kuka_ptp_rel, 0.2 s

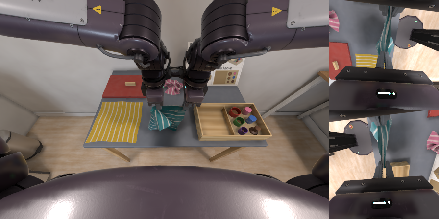R joints 133 33 -110 123 -70 32 91, 380 -84 274, 0 6 -100, 100 -1 0, 9. L joints 129 22 -106 116 -69 32 96, 383 23 274, 0 -6 -100, -100 0 0, 2. Torso joints 730. Base. Head 0 56. Camera 126 -1 629, 56 0 -83, 0 -100 0

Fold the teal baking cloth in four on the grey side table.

R: PTP_REL {A1 -1.15, A2 0.40, A3 -0.03, A4 1.78, A5 0.69, A6 -1.73, A7 1.41}
R: GRIP(6.2)
L: PTP_REL {A1 -1.21, A2 0.00, A3 0.03, A4 1.49, A5 0.63, A6 -1.68, A7 1.47}
L: GRIP(3.3)
